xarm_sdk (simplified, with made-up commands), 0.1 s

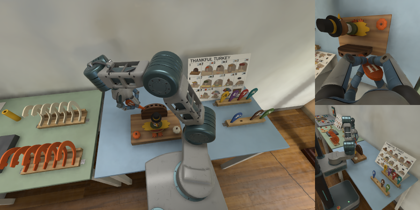R 428 223 191, 0 -33 -94, 68 69 -25, 11, tips 0 -15 157, 15 0 157, 0 15 157, -16 0 157. Base. Head -7 54. Camera 12 154 743, 58 -8 -81, -13 -99 0
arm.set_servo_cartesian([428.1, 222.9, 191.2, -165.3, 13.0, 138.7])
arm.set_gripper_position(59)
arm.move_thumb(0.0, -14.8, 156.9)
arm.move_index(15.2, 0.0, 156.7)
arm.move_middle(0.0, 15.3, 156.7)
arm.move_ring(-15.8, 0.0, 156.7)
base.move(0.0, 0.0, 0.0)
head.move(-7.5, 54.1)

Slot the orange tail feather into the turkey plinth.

arm.set_servo_cartesian([427.9, 222.5, 190.7, -165.4, 12.9, 138.6])
arm.set_gripper_position(0)
arm.move_thumb(0.0, -5.7, 151.9)
arm.move_index(1.5, 0.0, 149.0)
arm.move_middle(0.0, 0.3, 148.0)
arm.move_ring(-2.1, 0.0, 149.0)
base.move(0.1, 0.0, 0.0)
